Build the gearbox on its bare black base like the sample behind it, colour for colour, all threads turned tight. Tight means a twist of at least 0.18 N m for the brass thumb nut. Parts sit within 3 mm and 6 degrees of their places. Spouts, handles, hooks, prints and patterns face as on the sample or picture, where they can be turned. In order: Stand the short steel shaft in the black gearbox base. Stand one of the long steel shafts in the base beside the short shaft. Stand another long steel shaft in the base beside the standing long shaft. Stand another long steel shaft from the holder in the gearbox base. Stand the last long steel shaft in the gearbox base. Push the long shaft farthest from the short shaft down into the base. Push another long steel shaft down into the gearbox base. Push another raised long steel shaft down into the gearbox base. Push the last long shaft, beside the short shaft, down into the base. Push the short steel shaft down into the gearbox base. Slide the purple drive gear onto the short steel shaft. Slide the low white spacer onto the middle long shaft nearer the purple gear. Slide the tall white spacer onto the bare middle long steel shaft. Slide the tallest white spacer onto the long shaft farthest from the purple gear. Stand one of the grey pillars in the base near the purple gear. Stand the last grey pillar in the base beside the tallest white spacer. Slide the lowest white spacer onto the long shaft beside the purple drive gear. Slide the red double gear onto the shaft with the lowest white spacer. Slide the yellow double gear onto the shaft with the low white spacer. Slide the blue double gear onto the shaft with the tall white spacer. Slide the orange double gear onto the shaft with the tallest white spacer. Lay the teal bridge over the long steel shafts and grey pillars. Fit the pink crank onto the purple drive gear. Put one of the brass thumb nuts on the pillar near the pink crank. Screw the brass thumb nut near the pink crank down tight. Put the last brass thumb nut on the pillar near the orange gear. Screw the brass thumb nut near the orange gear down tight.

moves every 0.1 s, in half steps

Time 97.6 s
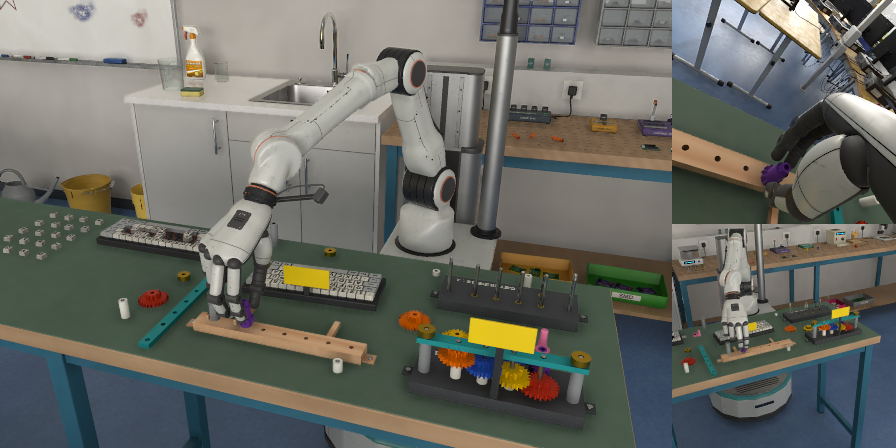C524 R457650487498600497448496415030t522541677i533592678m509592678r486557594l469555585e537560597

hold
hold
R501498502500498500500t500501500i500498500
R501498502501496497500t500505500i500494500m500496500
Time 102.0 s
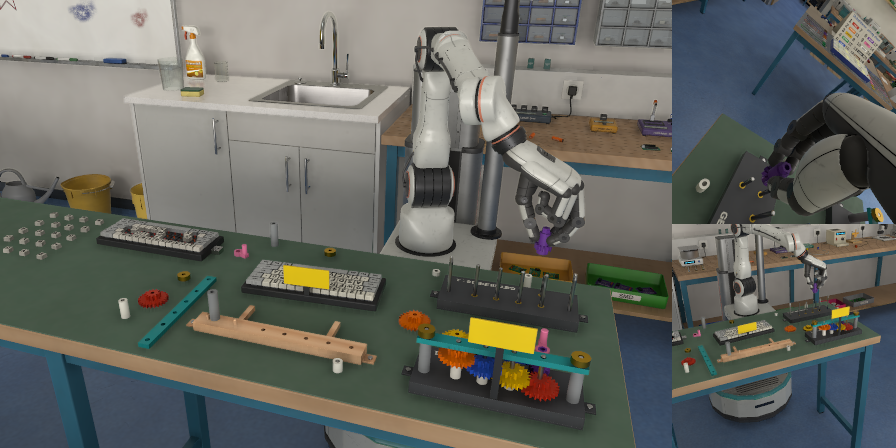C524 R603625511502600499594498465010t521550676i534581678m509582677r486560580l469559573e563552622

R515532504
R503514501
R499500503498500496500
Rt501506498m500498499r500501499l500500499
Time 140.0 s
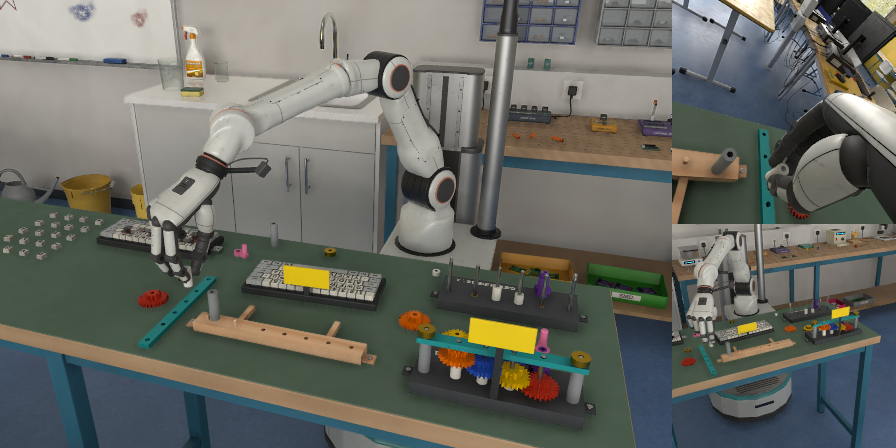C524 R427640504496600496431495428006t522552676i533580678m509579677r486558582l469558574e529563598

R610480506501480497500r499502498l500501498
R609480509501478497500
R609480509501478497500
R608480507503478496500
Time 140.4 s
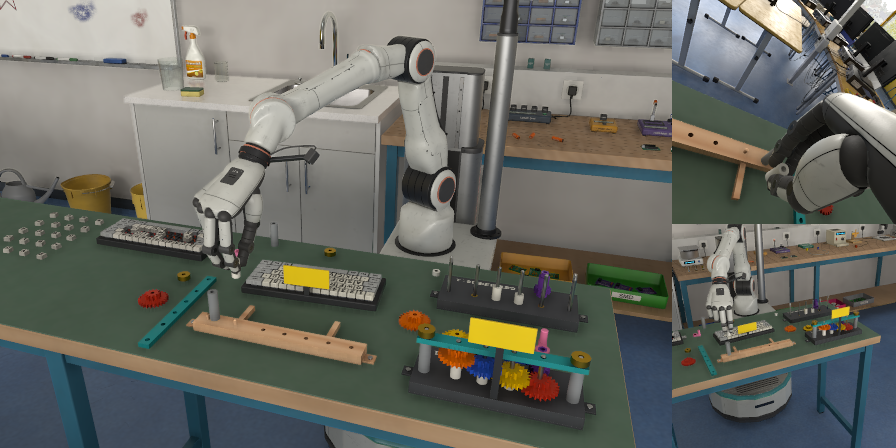C524 R454635505497600496444495417006t522552676i533580677m509579677r486560580l469559572e543556608

R610482506503478496500
R609482509500478496500
R611480508500478496500
R610480506501480497500
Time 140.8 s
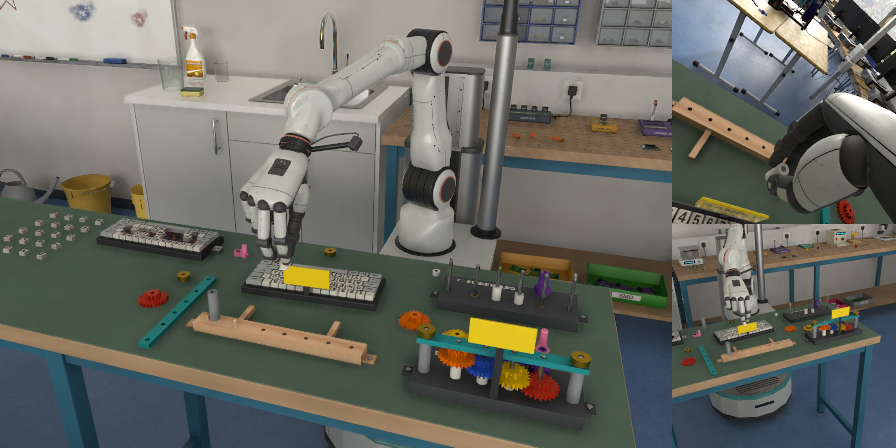C524 R478631506497600496458495409006t522552676i533580677m509579677r486560580l469559572e555553617

R610480506501480497500
R611480508501478497500t498509497r500501499
R608482507501478497500
R608482507502478495500
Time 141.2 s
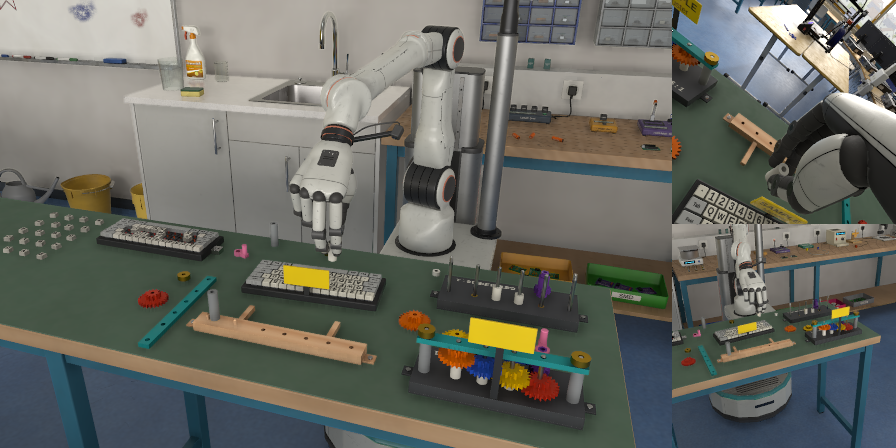C524 R498628508497600496471495404006t522552676i533580677m509579678r486561579l469559572e564552628

R608480507502478495500
R607480505501478497500
R610480506501478497500
R608480507501478497500
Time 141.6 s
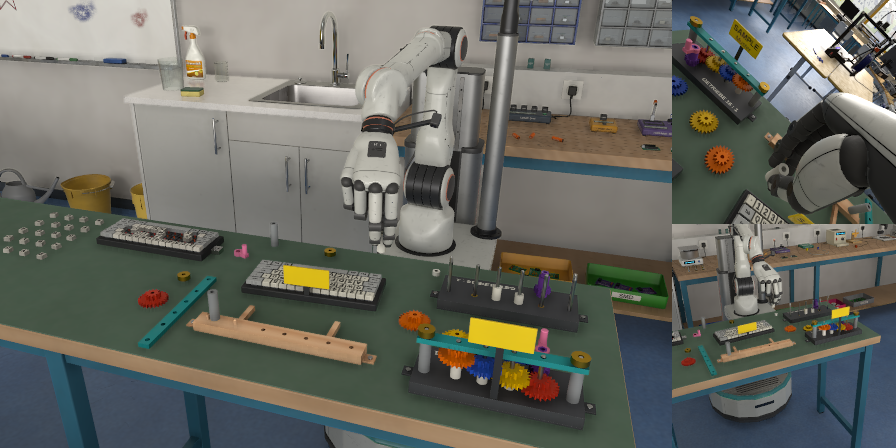C524 R525623509498600496489496401006t522552676i533580677m509579678r486561579l469559572e569553638

R607480505500480496500
R607482505500480496500
R608482507501478497500
R608482507501478497500
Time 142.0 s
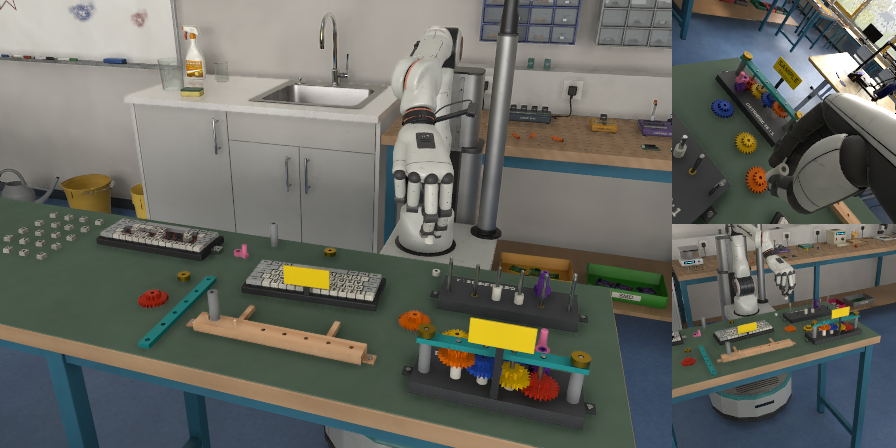C524 R549619511499600496505496400006t522552676i533580677m509579678r486561579l469559572e568555646

R608488507501478497500
R601504506501480497500
R589518503500482496500
R559532502500488496500
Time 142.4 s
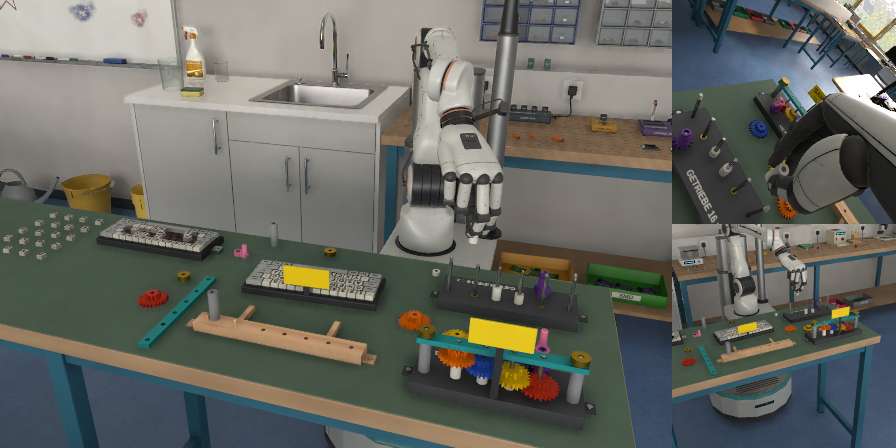C524 R569621512500600496518496402006t522552676i533580677m509579678r486561579l469559572e564555650

R528538502501494497500
R511526499
R502508499
hold
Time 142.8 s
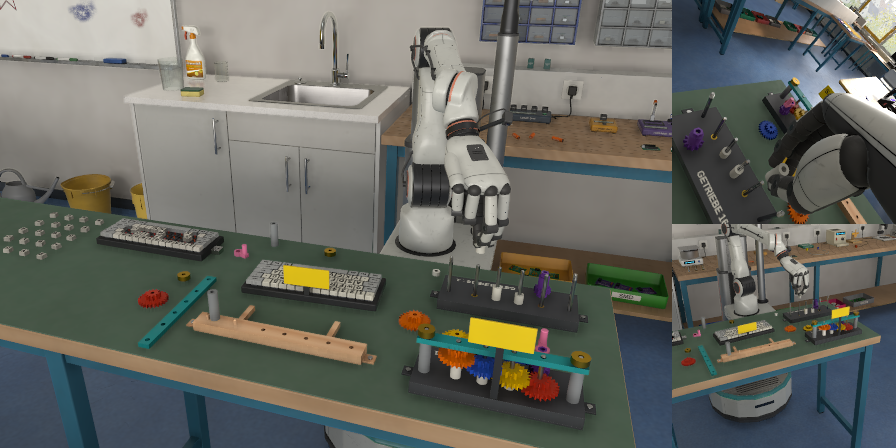C524 R572626512500600497520497402006t522552676i533580677m509579678r486561579l469559572e563555649

R498498501499500498500
hold
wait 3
R498500501
R496500502t497509497
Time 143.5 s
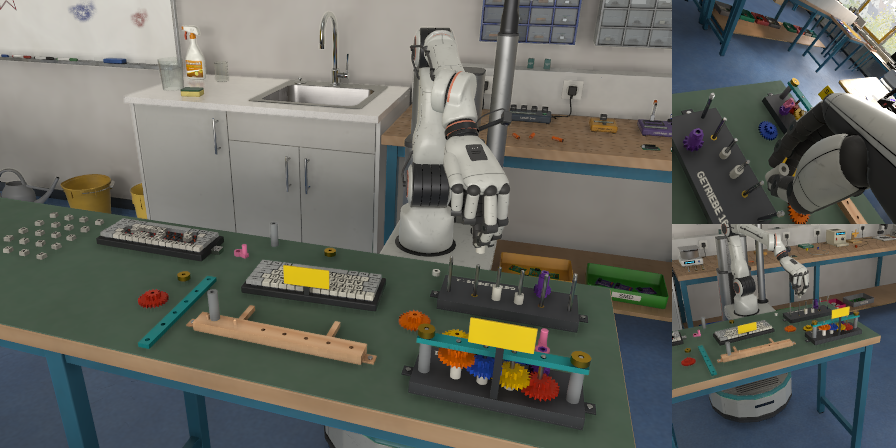C524 R572626512501600496520496402006t522552676i533580677m509579678r486561579l469559572e564555649

hold
hold
hold
R500514500
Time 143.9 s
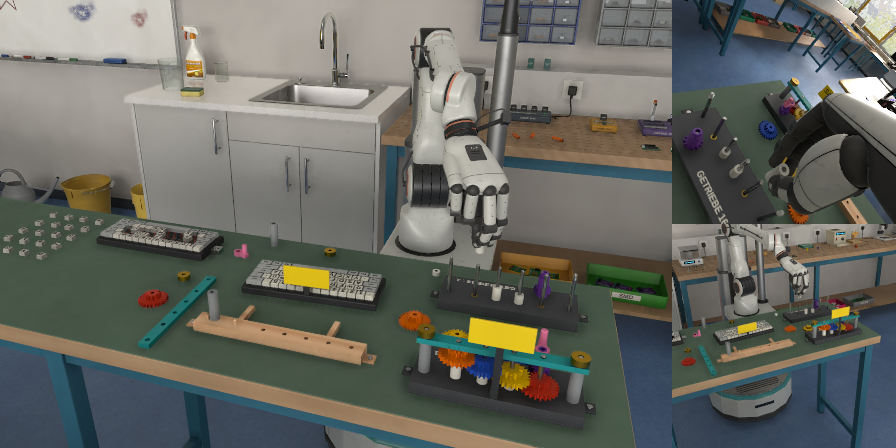C524 R571626512501600496520496402007t521552676i533580677m509579678r486561579l469559572e564555649

R499528498
R499532498
R500524500
R501512502
